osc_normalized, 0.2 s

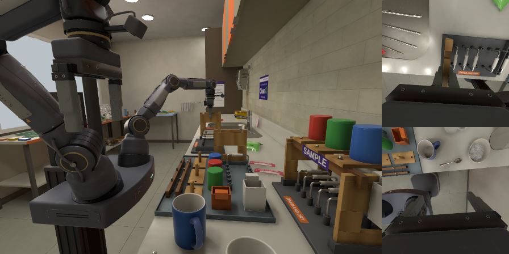R 260 -383 304, 0 0 -100, 0 -100 0, 110. L 436 618 183, 0 0 -100, 0 -100 0, 12. Base. Camera 467 -680 341, -13 98 -18, 99 13 -3

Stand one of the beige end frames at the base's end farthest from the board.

[0.000, 0.000, 0.000, 0.000, 0.000, 0.000, -1.00, 0.001, 0.002, -0.056, 0.000, 0.000, 0.000, 1.00, 0.000, 0.000, 0.000]
